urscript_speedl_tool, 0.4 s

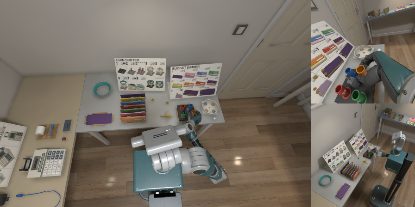R 313 1060 461, -6 61 79, 100 1 6, 25, tips 15 26 124, 24 65 125, 6 66 125, -10 42 56, -22 41 51. Base. Camera 1151, 1 89 45, 100 -1 0

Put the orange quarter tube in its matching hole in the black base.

speedl(in_tool([-0.022, 0.000, 0.014, -0.01, 0.03, -0.01]), a=5)
rq_move(229)
set_thumb([0.000, 0.000, 0.000])
set_index([0.000, 0.000, 0.000])
set_middle([0.000, 0.000, 0.000])
set_ring([0.000, 0.000, 0.000])
set_little([0.000, 0.000, 0.000])
set_base([0.000, 0.000, 0.000])
